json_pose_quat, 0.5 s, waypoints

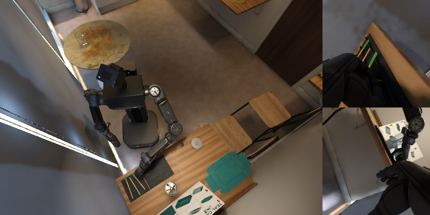R 301 -171 797, 45 4 -89, 56 77 32, 81, tips 13 -10 103, 18 89 104, 3 90 105, -11 90 102, -24 88 86. L 579 31 827, 27 15 -95, -46 89 1, 0, tips 14 -32 90, 16 -44 92, 6 -37 62, -8 -34 55, -18 -33 50. Base. Camera 676 181 2205, -42 5 -91, 13 99 0
{"right": {"position": [0.301, -0.171, 0.797], "rotation": [0.210, 0.328, 0.916, 0.098], "gripper": 0.081, "thumb": [0.013, -0.010, 0.103], "index": [0.018, 0.089, 0.104], "middle": [0.003, 0.090, 0.105], "ring": [-0.011, 0.090, 0.102], "little": [-0.024, 0.088, 0.086]}, "left": {"position": [0.579, 0.031, 0.827], "rotation": [0.149, -0.233, 0.960, 0.040], "gripper": 0.000, "thumb": [0.014, -0.032, 0.090], "index": [0.016, -0.044, 0.092], "middle": [0.006, -0.037, 0.062], "ring": [-0.008, -0.034, 0.055], "little": [-0.018, -0.033, 0.050]}, "base": [0.000, 0.000, 0.000]}

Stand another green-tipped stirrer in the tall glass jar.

{"left": {"position": [0.580, 0.033, 0.874], "rotation": [0.103, -0.274, 0.956, -0.006], "thumb": [0.015, -0.034, 0.089], "index": [0.017, -0.040, 0.090], "middle": [0.006, -0.037, 0.057], "ring": [-0.008, -0.034, 0.052], "little": [-0.017, -0.033, 0.046]}}
